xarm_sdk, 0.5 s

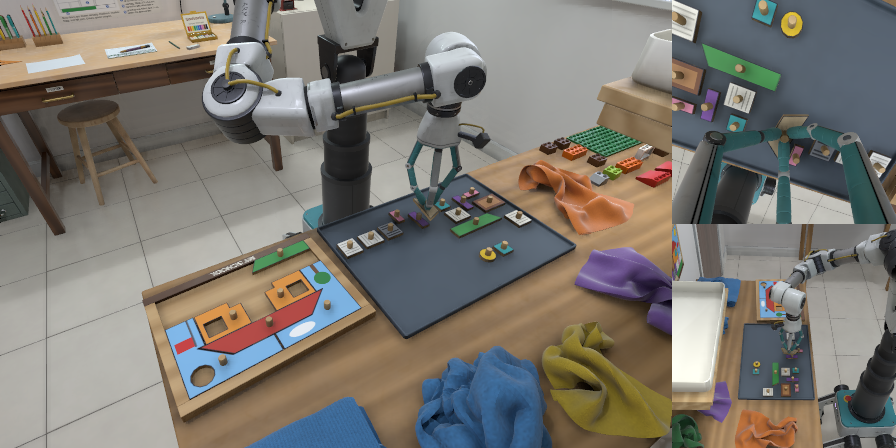R 430 -67 787, 1 0 -100, -19 -98 0, 7, tips 0 -10 198, 9 5 199, -8 4 199. Base. Camera 912 -581 1288, -66 39 -64, 52 86 -1
arm.set_servo_cartesian([430.1, -67.4, 787.4, -179.9, -0.3, -10.7])
arm.set_gripper_position(34)
arm.move_thumb(0.0, -9.8, 198.3)
arm.move_index(9.4, 5.3, 199.0)
arm.move_middle(-7.8, 4.3, 198.9)
base.move(0.0, 0.0, 0.0)

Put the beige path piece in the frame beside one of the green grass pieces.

arm.set_servo_cartesian([410.0, -208.1, 789.5, -180.1, 0.1, -36.3])
arm.set_gripper_position(0)
arm.move_thumb(0.0, -1.6, 195.5)
arm.move_index(-2.7, -1.8, 193.9)
arm.move_middle(5.0, -1.9, 193.9)
base.move(0.0, 0.1, 0.0)
